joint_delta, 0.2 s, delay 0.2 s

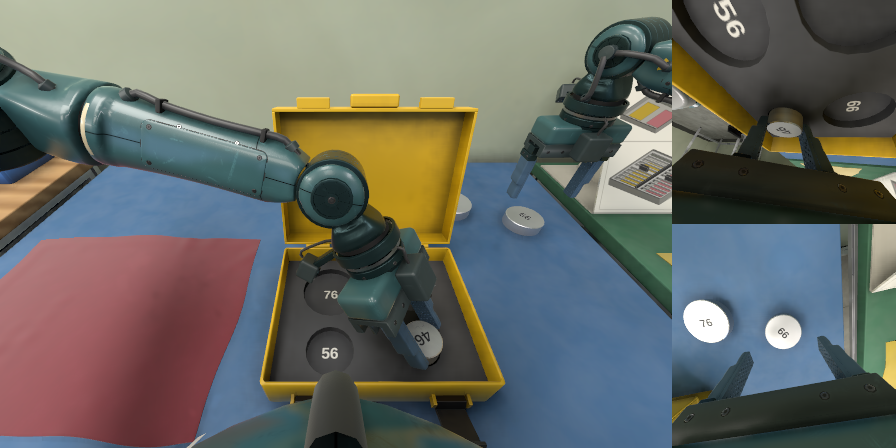R joints 110 55 -103 82 -80 95 -154, 510 -359 907, 0 -1 -100, 0 -100 1, 90. L joints 106 16 -103 116 120 -45 148, 265 -102 867, -29 -50 -82, 87 -50 0, 44. Torso joints 248. Base. Head 0 42. Camera 113 0 1183, 74 0 -67, 0 -100 0

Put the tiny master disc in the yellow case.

R481502497504492480501500 L499499500499500500500510 E500500
